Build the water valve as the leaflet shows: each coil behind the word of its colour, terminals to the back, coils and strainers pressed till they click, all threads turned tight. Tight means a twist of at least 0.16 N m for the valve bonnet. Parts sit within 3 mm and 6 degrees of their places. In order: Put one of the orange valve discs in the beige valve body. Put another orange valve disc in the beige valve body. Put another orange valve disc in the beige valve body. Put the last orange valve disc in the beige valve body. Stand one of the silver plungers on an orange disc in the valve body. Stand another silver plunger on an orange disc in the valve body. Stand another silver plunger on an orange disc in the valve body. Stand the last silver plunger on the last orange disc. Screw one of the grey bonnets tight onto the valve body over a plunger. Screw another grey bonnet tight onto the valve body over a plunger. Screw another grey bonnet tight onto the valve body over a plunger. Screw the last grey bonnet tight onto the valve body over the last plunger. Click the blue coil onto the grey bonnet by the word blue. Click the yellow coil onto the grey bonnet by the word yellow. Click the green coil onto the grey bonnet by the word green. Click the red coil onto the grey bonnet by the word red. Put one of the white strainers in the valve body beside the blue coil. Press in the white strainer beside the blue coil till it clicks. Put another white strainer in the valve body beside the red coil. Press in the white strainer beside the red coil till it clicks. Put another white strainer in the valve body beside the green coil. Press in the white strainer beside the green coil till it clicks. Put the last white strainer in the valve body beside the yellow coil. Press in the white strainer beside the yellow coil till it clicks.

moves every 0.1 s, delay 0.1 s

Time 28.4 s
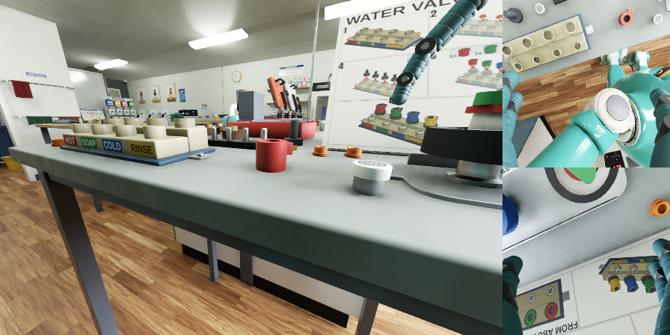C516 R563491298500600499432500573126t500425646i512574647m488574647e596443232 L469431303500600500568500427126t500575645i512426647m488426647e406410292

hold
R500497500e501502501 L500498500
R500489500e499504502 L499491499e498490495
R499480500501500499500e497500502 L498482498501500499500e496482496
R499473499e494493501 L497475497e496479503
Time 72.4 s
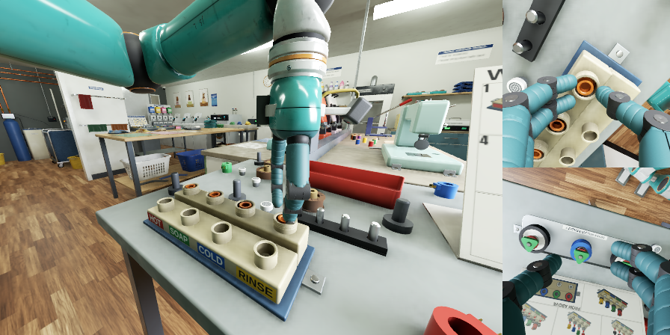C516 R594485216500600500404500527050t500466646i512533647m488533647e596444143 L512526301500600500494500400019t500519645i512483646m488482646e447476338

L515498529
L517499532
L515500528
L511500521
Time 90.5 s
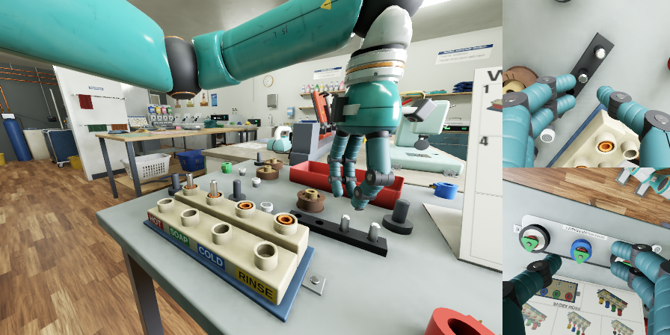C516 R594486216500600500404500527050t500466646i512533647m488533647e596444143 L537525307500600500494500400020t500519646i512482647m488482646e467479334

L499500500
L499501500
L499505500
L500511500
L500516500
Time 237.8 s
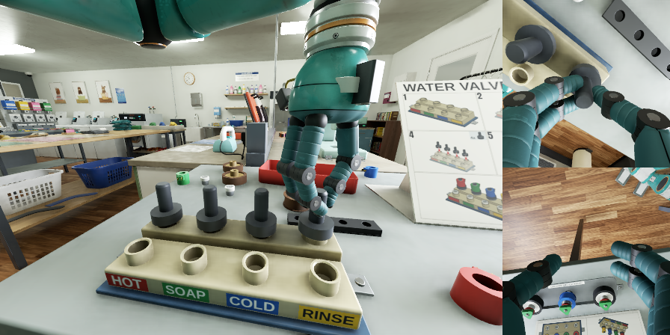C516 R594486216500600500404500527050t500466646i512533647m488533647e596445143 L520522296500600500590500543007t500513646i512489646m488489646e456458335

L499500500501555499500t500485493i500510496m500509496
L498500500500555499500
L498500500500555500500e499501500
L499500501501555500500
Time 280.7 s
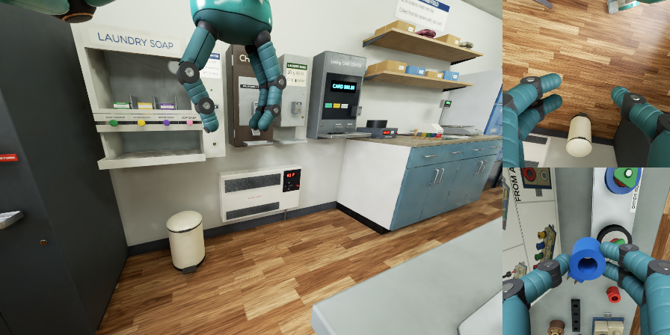C516 R614498272500600500458500591026t500478645i512520646m488521647e595446200 L495499306500600500413500451049t500534646i512467647m488468646e425449332

B502536476
B502537475
B501538475
B502539475
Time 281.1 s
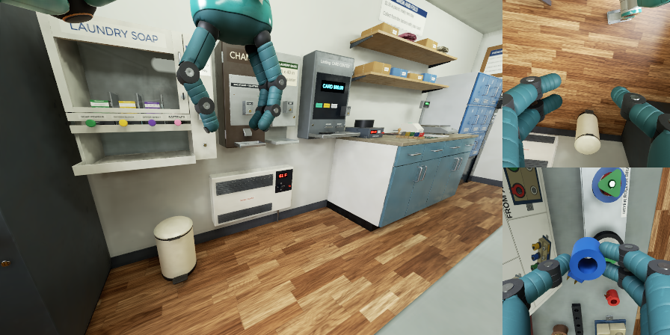C516 R614498272500600500458500591026t500478645i512520646m488521647e595446200 L495499306500600500413500451049t500534646i512467647m488468646e425449332

B502539475
B502540474
Rt500509497i500495499 B502540474
B502540474
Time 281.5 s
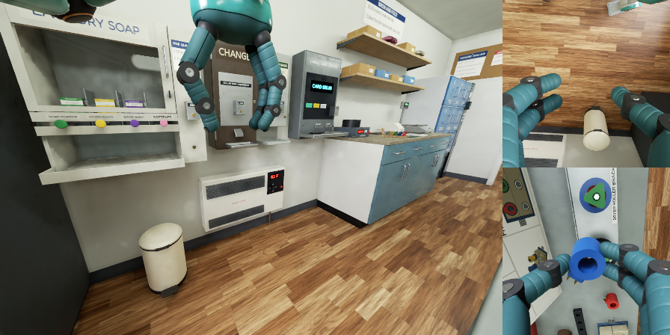C516 R614498272500600500458500591026t500478645i512520646m488521647e595446200 L495499306500600500413500451049t500534646i512467647m488468646e425449332

B502540474
B502540474
B502539474
B502538475
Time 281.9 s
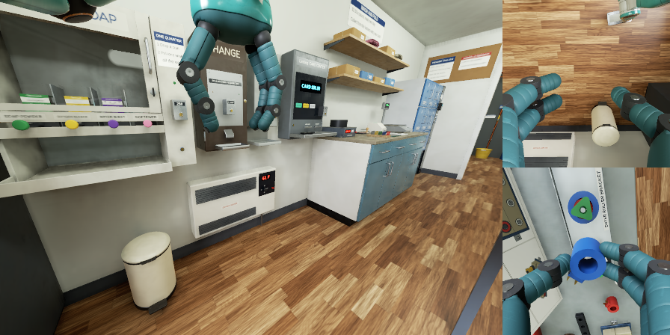C516 R614498272500600500458500591026t500478645i512521646m488521647e595446200 L495499306500600500413500451049t500534646i512467647m488468646e425449332

B502537475
B502537476
B502536477
B501535478
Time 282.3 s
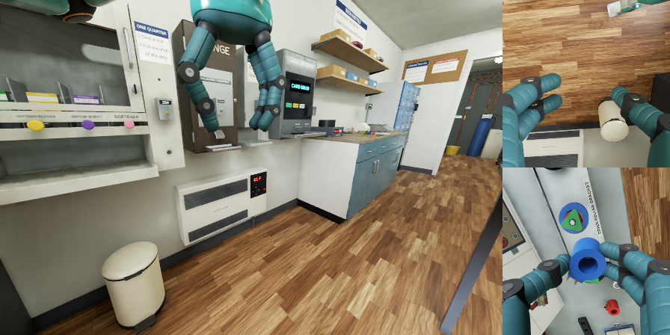C516 R614498272500600500458500591026t500478645i512521646m488521647e594446201 L495499306500600500413500451049t500534646i512467647m488468646e424449334

B501533478
B502532479
B502531480
B501529481
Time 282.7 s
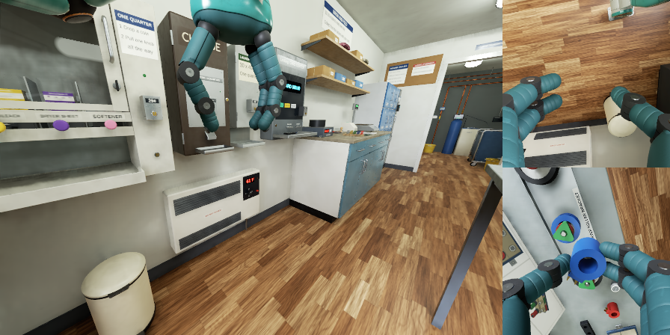C516 R614498272500600500458500591026t500478645i512521646m488521647e595446200 L495499306500600500413500451049t500534646i512467647m488468646e425449332

B501527482
B501525483
B501523485
B501521487
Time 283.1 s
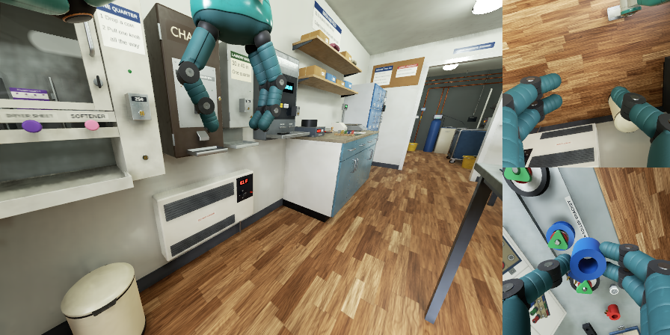C516 R614498272500600500458500591026t500478645i512521646m488521647e595446200 L495499306500600500413500451049t500534646i512467647m488468646e425449332

B501518488
B500516489
B500514491
B500512493
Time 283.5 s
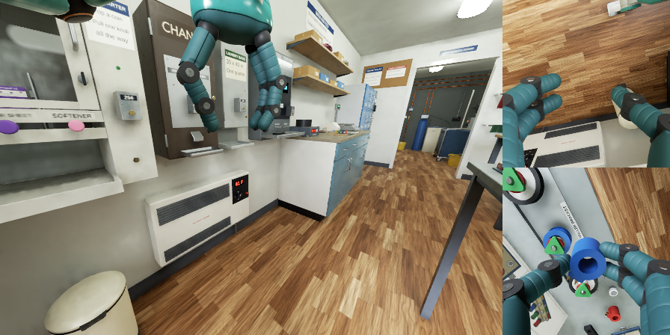C516 R614498272500600500458500591026t500478645i512521646m488521647e595446200 L495499306500600500413500451049t500534646i512467647m488468646e425449332

B501509494
B501507495
B500504497
hold
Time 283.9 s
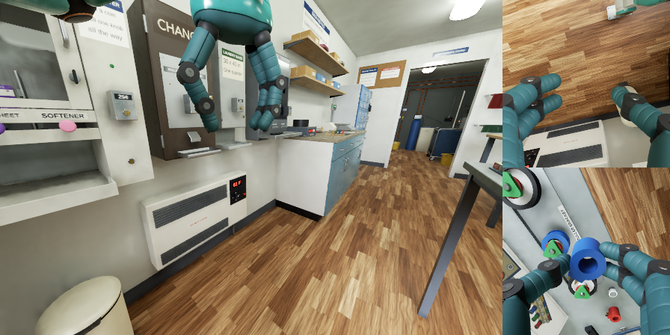C516 R614498272500600500458500591026t500478645i512521646m488521647e595446200 L495499306500600500413500451049t500534646i512467647m488468646e425449332

B502502499
B507505497
B513508495
B519511493
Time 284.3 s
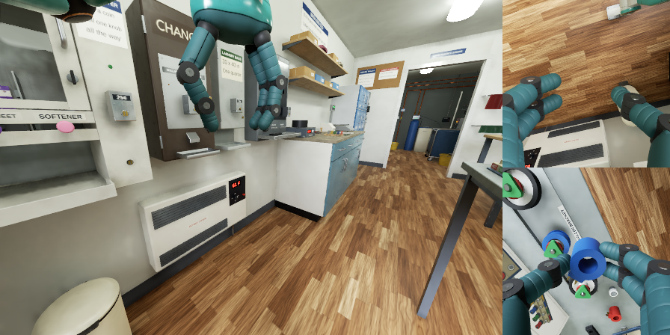C516 R614498272500600500458500591026t500478645i512521646m488521647e595446201 L495499306500600500413501451049t500534646i512467647m488468646e425449333

B524514490
B529516488
B534519487
B539522485
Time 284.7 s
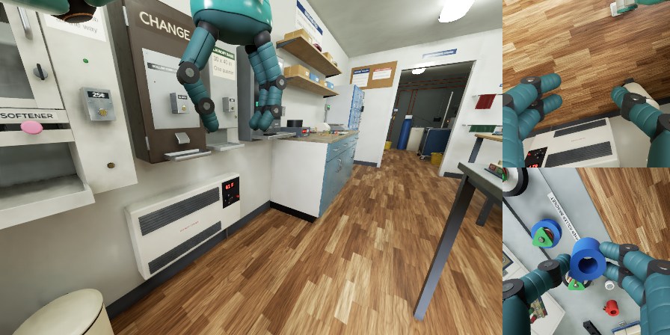C516 R614498272500600500458500591026t500478645i512521646m488521647e595446200 L495499306500600500413500451049t500534646i512467647m488468646e425449332

B543524483
B547526481
B551529480
B554531478
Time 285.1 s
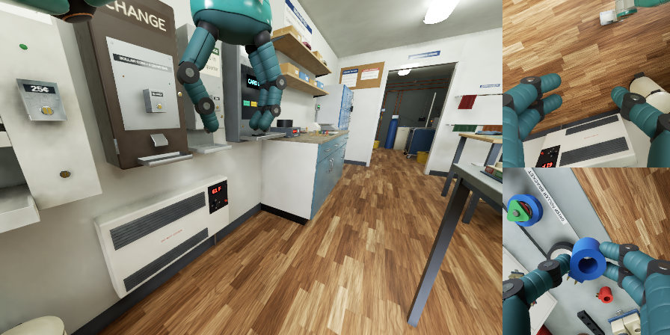C516 R614498272500600500458500591026t500478645i512521646m488521647e596446202 L495499306500600500413500451049t500534646i512467647m488468646e427449335

B557532477
B560533477
B561533476
B563534475
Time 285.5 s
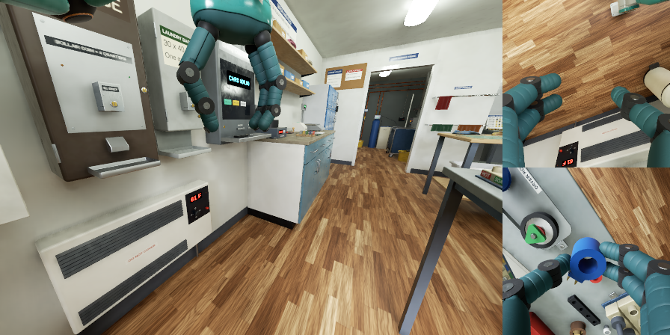C516 R614498272500600500458500591026t500478645i512521646m488521647e595446200 L495499306500600500413500451049t500534646i512467647m488468646e425449332

B563535475
B563535475
B564535475
B563535475
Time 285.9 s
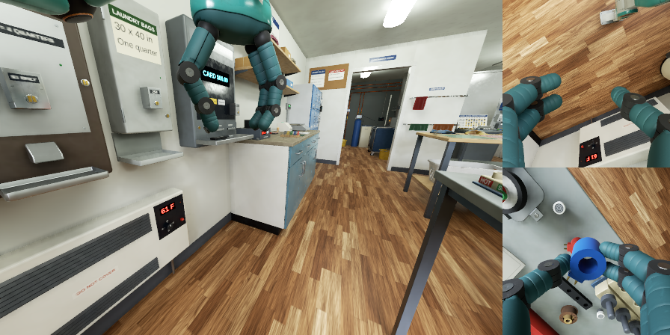C516 R614498272500600500458500591026t500478645i512521646m488521647e595446200 L495499306500600500413500451049t500534646i512467647m488468646e425449332

B561534476
B561534476
B559533477
B556531478
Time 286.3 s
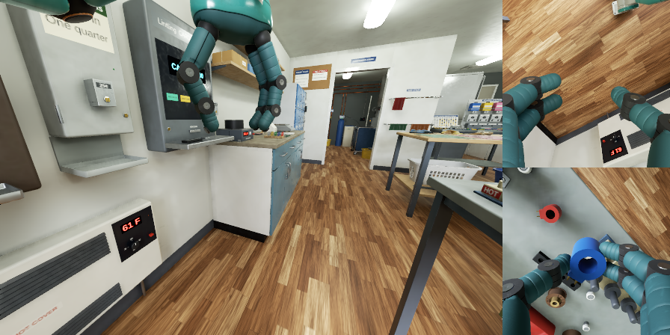C516 R614498272500600500458500591026t500478645i512521646m488521647e595446200 L495499306500600500413500451049t500534646i512467647m488468646e425449332

B553530479
B549528480
B545525482
B541523484
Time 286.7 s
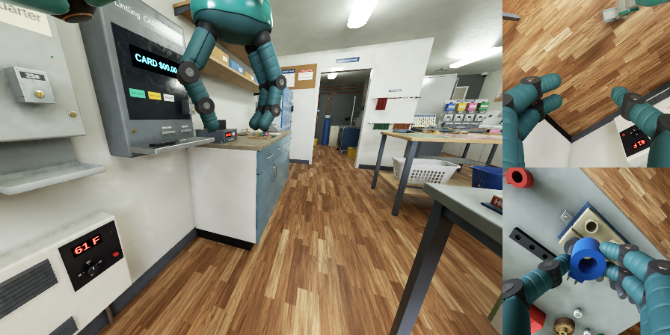C516 R614498272500600500458500591026t500478645i512521646m488521647e596446202 L495499306500600500413500451049t500534646i512467647m488468646e426449335

B537521486
B532518487
B527515489
B521512491
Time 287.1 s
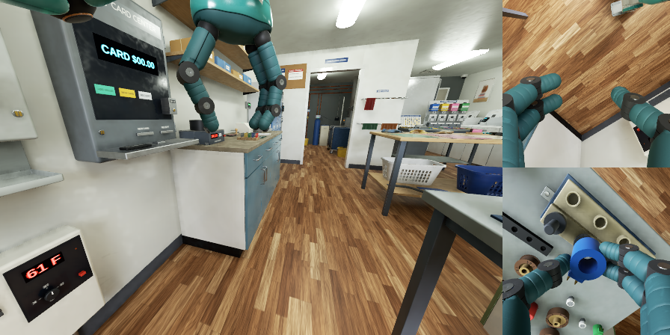C516 R614498272500600500458500591026t500478645i512521646m488521647e595446200 L495499306500600500413500451049t500534646i512467647m488468646e425449331

B516509494
B511506496
hold
hold
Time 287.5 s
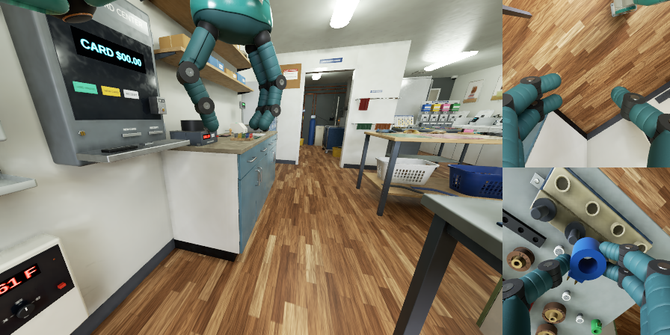C516 R614498272500600500458500591026t500478645i512521646m488521647e595446200 L495499306500600500413500451049t500534646i512467647m488468646e425449332

hold
hold
hold
R503506499
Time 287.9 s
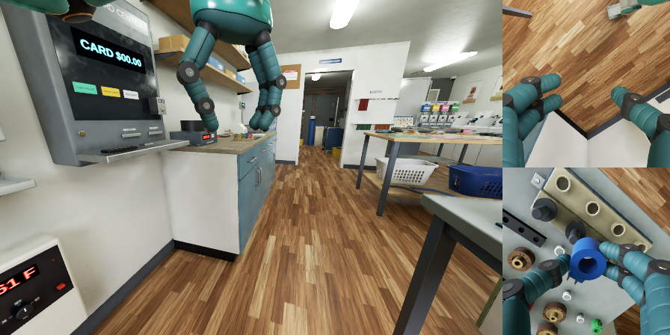C516 R614498272500600500458500591026t500478645i512521647m488521647e595446200 L495499306500600500413500451049t500534646i512467647m488468646e425449332

R505511494
R507516490500501500500
R508518490
R507516492
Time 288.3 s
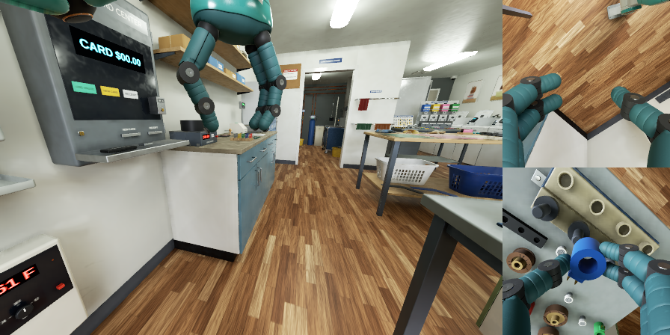C516 R615503270500600500459500591026t500478645i512521647m488521647e597448198 L495499306500600500413500451049t500534646i512467647m488468646e425449332

R504510495
R501504497500501500500
R500501499
hold
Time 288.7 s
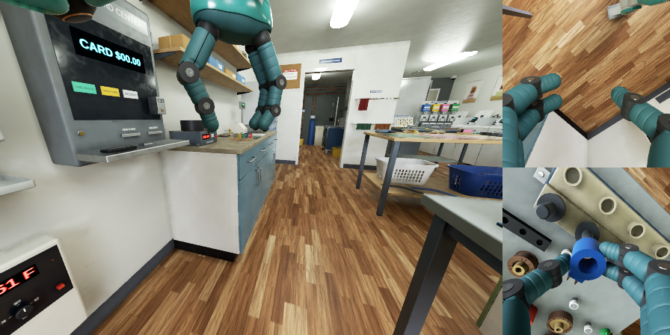C516 R617508267500600500460500591026t500478645i512521647m488521647e598450195 L495499306500600500413500451049t500534646i512467647m488468646e425449332

hold
R500503501500501500500t500515495i500489497m500487496
R500507501500502500500t500523490i500482493m500480492
R500508500t500526488i500480492m500478491
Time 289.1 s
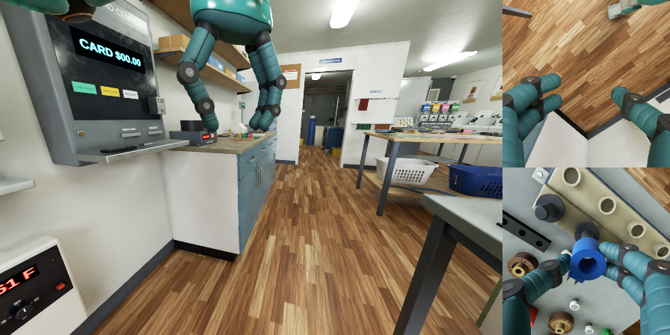C516 R617509268500600500461500592025t500479645i512520646m488521647e598450195 L495499306500600500413500451049t500534646i512467647m488468646e425449332

R500507500t500526488m500477491
R500506500
R500506500
R500506500
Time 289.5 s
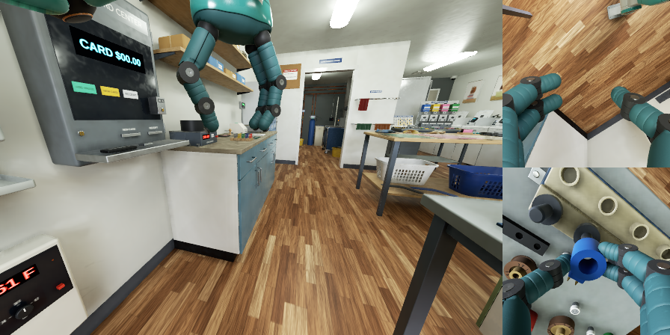C516 R617512268500600500462500592024t500479645i512519646m488521646e599452196 L495499306500600500413500451049t500534646i512467647m488468646e425449332

R500505500
R500505500
R500506500
R500509500
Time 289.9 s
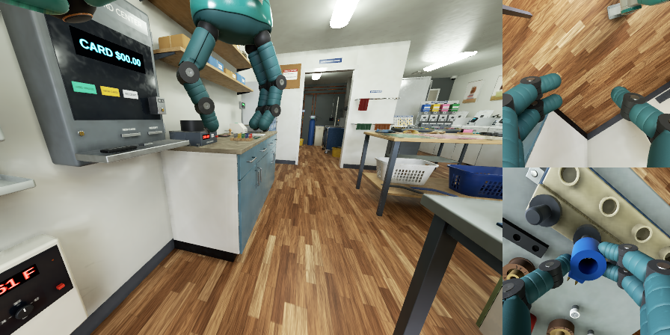C516 R617514268500600500462500592024t500479645i512519646m488521646e599453195 L495499306500600500413500451049t500534646i512467647m488468646e425449332

R500510500
R500510500e500501499
R500509500
R500507500
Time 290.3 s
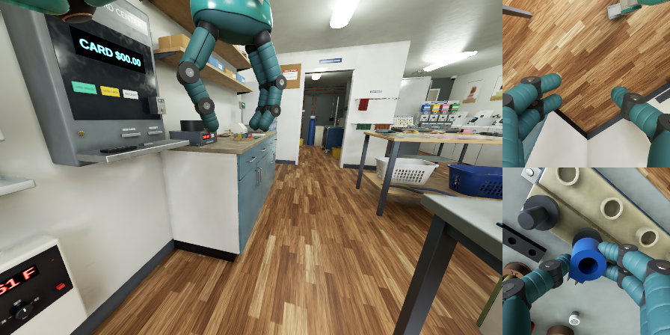C516 R617519268500600500462500592024t500479645i512519646m488521646e599455195 L495499306500600500413500451049t500534646i512467647m488468646e425449332

R500507500
R500506500
R500504500
R500504500
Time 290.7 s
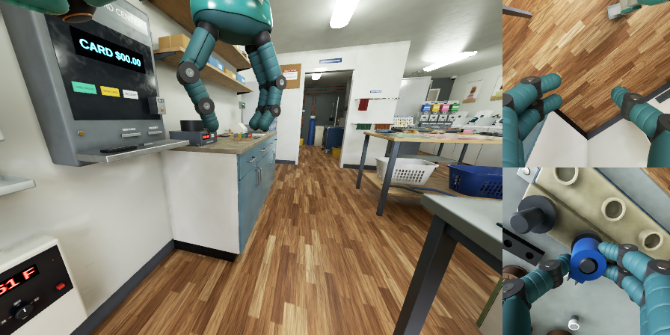C516 R617521267500600500462500592024t500479645i512519646m488521646e600456195 L495499306500600500413500451049t500534646i512467647m488468646e425449332

R500505500
R500507500
R500508500
R500511500
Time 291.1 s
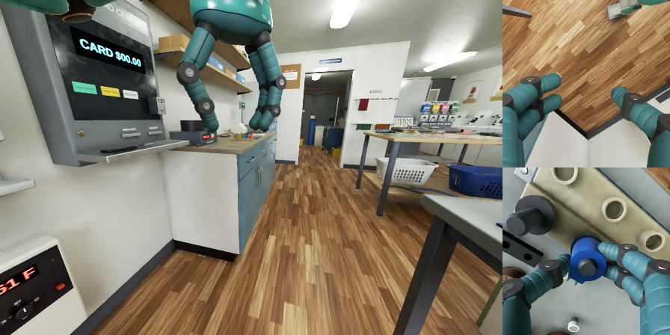C516 R618523268500600500462500592024t500479644i512519646m488521646e600457195 L495499306500600500413500451049t500534646i512467647m488468646e425449332

R500513500
R500515500i500480492m500479492
R500516500
hold
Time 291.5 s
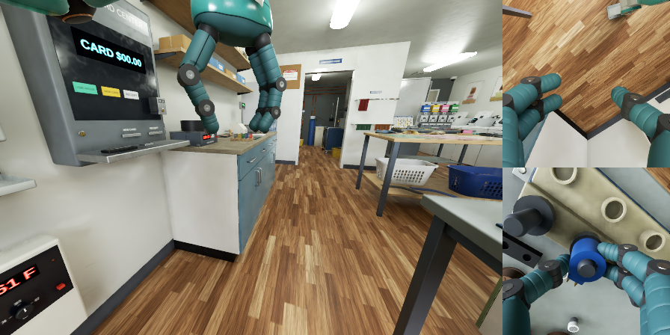C516 R618523268501600501462500592023t500479644i512518645m488520645e600457196 L495500306500600500413500451049t500534646i512467647m488468646e425449332

R501515500
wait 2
R501508499 L496499507500496500500
R501502499t500521492i500486496m500485495 L490499514500491500500
R501501499t500507498i500495499m500495499 L482498522500486500500
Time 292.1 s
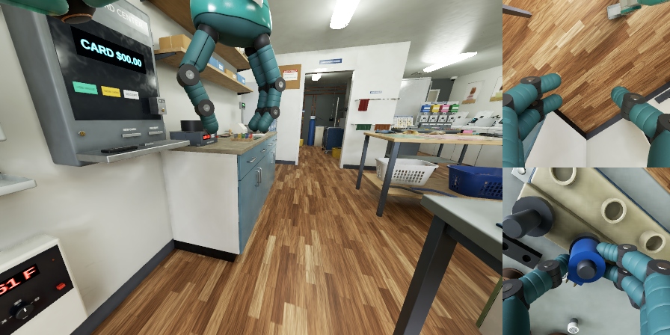C516 R618523268501600501462500592023t500478644i512518645m488519645e600457196 L494500307500600500414500449049t500534646i512467647m488468646e424449332

R501501500t500499500i500500499m500501500 L476498527500483500500
R501498500t500498500i500501500m500501500 L474499528500482500500
R501493499t500497500i500502500m500502500 L477501525501483500500
R501486500t500497500i500503500m500503500 L483501519501485501500
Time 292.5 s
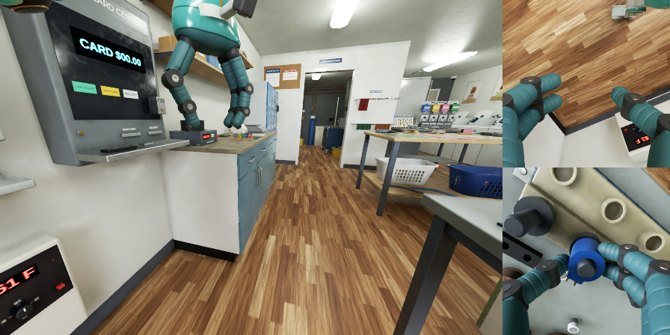C516 R617523268500600500462500592028t500476645i512520645m488522646e600457195 L484499317500600499428500430049t500534646i512467647m488468646e410448326

R500480499t500491500i500511500m500510500 L489500512500489501500
R500475497i500512501m500510501e497485497 L494501506500494500500
R502469492t500494501i500509501
R504465480500495500500
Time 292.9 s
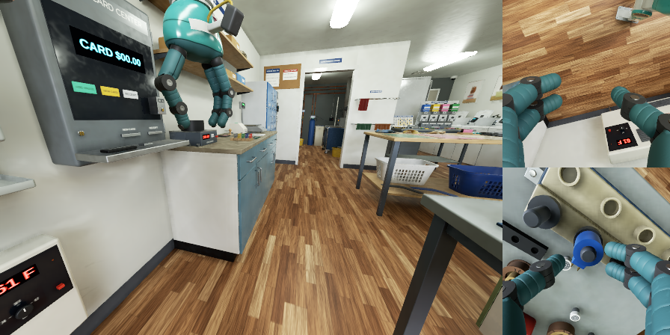C516 R617514267500600500462500592043t500469645i512528646m488529646e599453194 L479499323500600500441500419049t500534646i512467647m488468646e404447322

R506464467500489501500
R510467454500484501500
R511473446499480500500
R512475442499478500500e500489448
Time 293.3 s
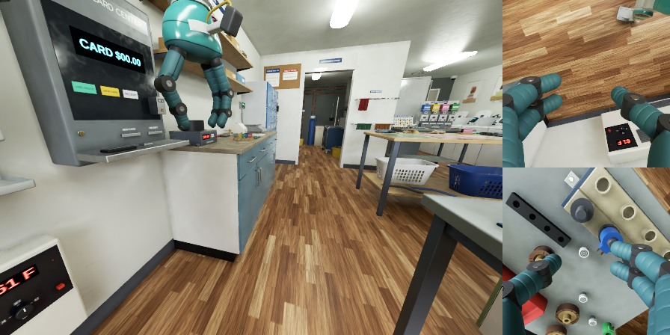C516 R620499254500600501449500586049t500466646i512532646m488532647e600446181 L479499323501600500441500419049t500534646i512467647m488468646e404447322

R512476441499478500500e496490449
R511477441499478500500e494494452
R512476441499478500500e491496453
R512478441499479501500e490498458
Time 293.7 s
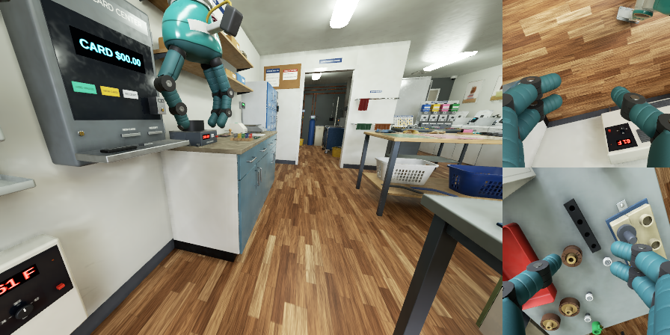C516 R624489231501600500426500567049t500466646i512532646m488532647e599442159 L479499323501600500441500419049t500534646i512467647m488468646e404447322

R512477442499479501500
R512477441499478500500
R512477441499478500500
R512477442499478500500
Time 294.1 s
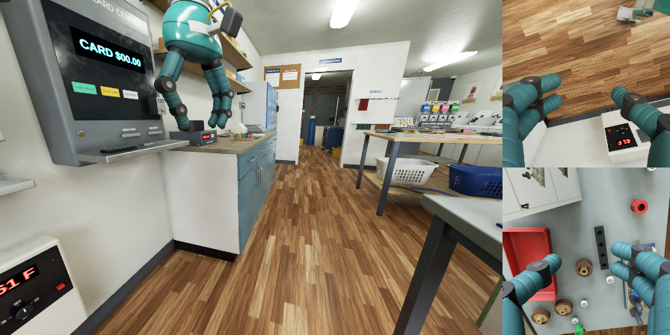C516 R630478202500600500407500537049t500466646i512532646m488532647e594442141 L479499323500600500441500419049t500534646i512467647m488468646e404448322

R511478445499478500500
R509482453499478500500
R508485462499478500500e489497487
R506490474499482500500e491493492
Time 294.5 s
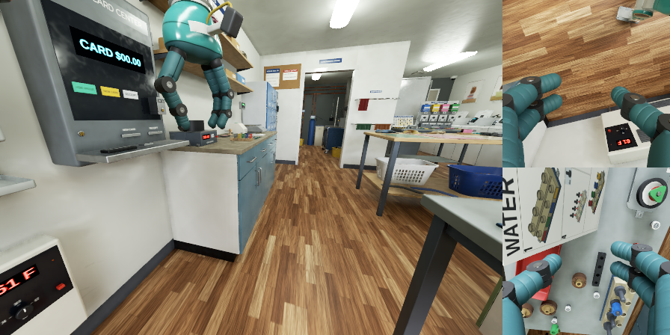C516 R634469181500600500400500509049t500466646i512532646m488532647e588442130 L479499323500600500441500419049t500534646i512467647m488468646e404448322

R503493484500486500500e494495495
R501497492500492500500e496497497
hold
hold
